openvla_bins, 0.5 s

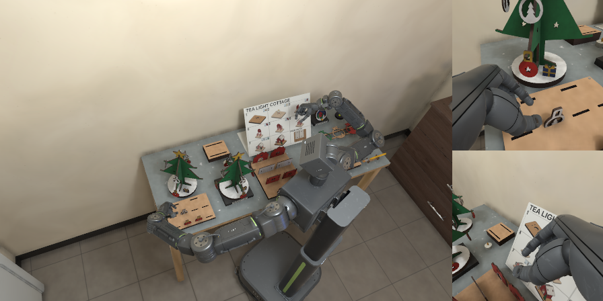R 377 -163 1753, -47 82 32, -74 -57 37, 8, tips 12 25 105, 13 54 106, 5 37 62, -8 34 55, -18 33 50. L -252 299 1697, 52 30 80, 37 76 -53, 7, tips 13 -25 104, 13 -54 106, 6 -36 63, -8 -34 56, -18 -33 50. Base. Camera 2436, 5 -59 -80

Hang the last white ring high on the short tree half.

128 128 128 128 128 128 25 128 128 128 128 128 128 128 128 128 128 128 128 128 128 128 140 140 152 128 128 128 23 128 128 128 128 128 128 128 128 128 128 128 128 128 128 128 128 128 128
